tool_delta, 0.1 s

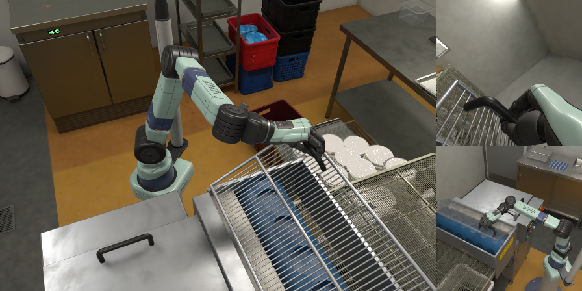R 236 711 651, 59 80 -14, 80 -56 19, 0, tips 16 43 123, 21 51 126, 7 46 124, -12 59 121, -28 61 109. Camera 2005, 0 73 69, 100 1 0

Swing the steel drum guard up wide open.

R476494436481503507500t504530483i497477488m498493496r500496498l501498500
